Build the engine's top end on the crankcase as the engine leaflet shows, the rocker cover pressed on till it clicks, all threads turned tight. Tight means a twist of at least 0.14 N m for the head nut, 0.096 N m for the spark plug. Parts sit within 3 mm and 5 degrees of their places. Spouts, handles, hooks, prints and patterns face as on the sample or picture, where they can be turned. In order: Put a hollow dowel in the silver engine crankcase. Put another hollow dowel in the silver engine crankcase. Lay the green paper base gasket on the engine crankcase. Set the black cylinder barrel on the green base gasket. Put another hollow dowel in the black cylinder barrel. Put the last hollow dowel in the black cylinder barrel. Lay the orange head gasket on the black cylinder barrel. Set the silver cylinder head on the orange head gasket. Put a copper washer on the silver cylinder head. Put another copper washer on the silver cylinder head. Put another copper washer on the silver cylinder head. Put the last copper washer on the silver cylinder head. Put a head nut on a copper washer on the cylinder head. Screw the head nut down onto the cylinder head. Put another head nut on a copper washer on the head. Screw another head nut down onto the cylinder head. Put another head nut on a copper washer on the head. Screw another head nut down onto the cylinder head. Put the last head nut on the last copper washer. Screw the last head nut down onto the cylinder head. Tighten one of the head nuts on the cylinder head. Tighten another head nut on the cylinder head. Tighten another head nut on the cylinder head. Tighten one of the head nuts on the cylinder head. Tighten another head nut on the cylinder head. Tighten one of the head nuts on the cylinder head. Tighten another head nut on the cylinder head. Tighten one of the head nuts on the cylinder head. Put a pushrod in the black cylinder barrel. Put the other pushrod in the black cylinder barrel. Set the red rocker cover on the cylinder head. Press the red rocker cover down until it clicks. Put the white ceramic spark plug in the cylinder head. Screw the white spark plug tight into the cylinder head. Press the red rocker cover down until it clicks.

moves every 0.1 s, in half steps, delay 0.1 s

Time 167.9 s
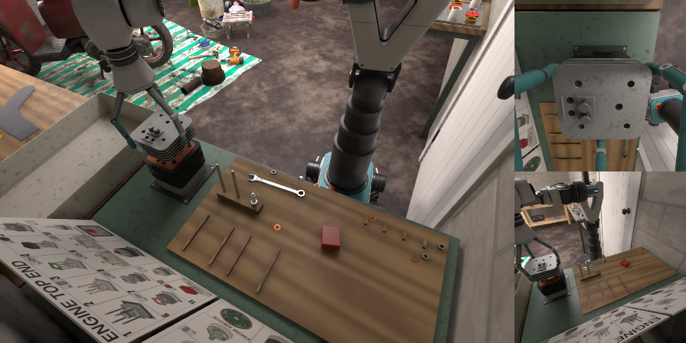C551 R429621378501600500586499551132t500430699i564538700m439537700e436559469

R504528502t502541499i447467494
R504520502t502540498i448467494m548474495
R504514500t502539499i449467495m546474496
R504506500t502538499i449468495
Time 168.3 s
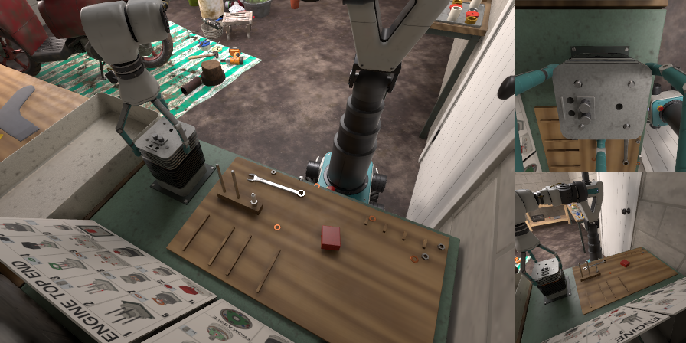C551 R429628378501600501586499551132t500430699i564538700m439537700e436559470

Rt502537499i450469495m544475496
Rt502537499
Rt502537499i451469495
Rt502537500i451469496m543476497
Rt502536500
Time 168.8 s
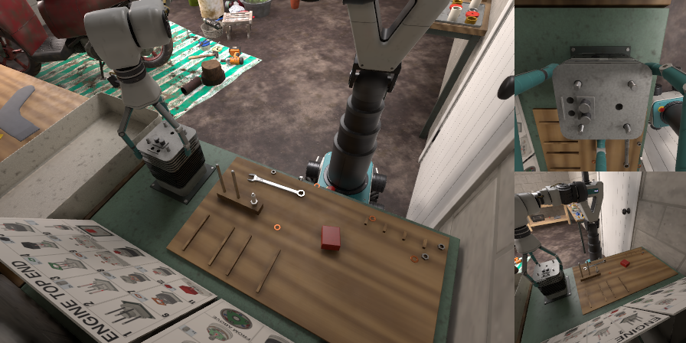C551 R429629378501600500586499551132t500430699i564538700m439537700e436560470

R504496502t501518501i475484501m522488501
Rt500500499i499500500m500500499
Rt500499500i501501500m499500500
Rt500492500i504501500m493505500
Rt500492500i505501500m493504500
